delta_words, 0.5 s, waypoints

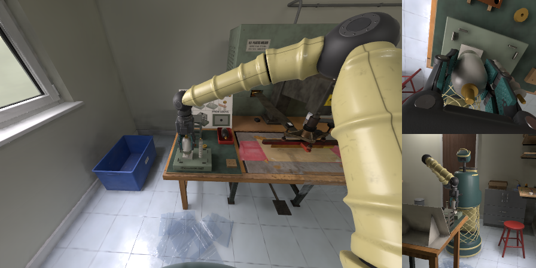R -73 437 541, 0 100 0, 100 0 -4, 48. Head 3 34. Camera 571, 0 57 82, 100 0 0

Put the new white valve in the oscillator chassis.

R down 12 tipaway 0 close 10
